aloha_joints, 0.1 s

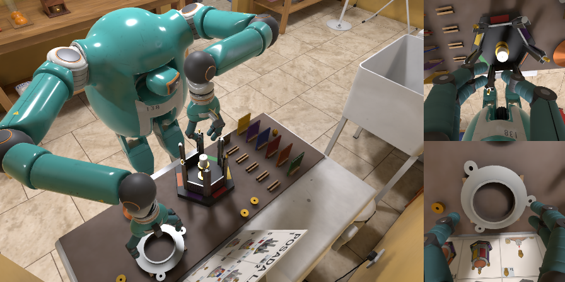R joints 86 65 -70 85 93 -87 -52, 536 -286 87, -1 1 -100, 0 100 1, 104, tips 0 -61 145, 12 60 147, -12 60 147. L joints 112 31 -71 88 -78 99 -19, 426 -28 209, 0 6 -100, -18 -98 -6, 19, tips 0 19 145, 12 -18 147, -12 -17 147. Torso joints 469. Base. Camera 847 -362 777, -51 44 -74, 65 76 0
[1.951, 0.545, -1.235, 1.540, -1.356, 1.722, -0.326, 0.15, 0.000, 0.019, 0.145, 0.012, -0.018, 0.147, -0.012, -0.017, 0.147, 1.505, 1.136, -1.229, 1.476, 1.627, -1.512, -0.904, 0.82, 0.000, -0.061, 0.145, 0.012, 0.060, 0.147, -0.012, 0.060, 0.147, 0.469, 0.000, 0.000, 0.000]

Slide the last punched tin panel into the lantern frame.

[1.866, 0.690, -1.191, 1.780, -1.385, 1.709, -0.677, 0.15, 0.000, 0.019, 0.145, 0.012, -0.017, 0.146, -0.012, -0.018, 0.146, 1.506, 1.135, -1.229, 1.476, 1.627, -1.513, -0.903, 0.83, 0.000, -0.061, 0.146, 0.012, 0.060, 0.147, -0.012, 0.060, 0.147, 0.469, 0.000, 0.000, 0.000]
